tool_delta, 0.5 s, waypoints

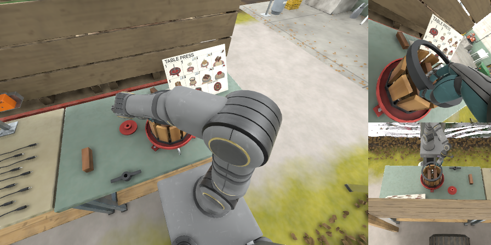R -127 499 366, -4 100 -3, 45 4 89, 0, tips 16 33 104, 18 47 101, 3 43 99. Base. Camera 747, 0 82 57, 100 0 0

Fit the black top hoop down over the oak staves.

R499501505497500500500t503531482i499484491m503486490 B500500500
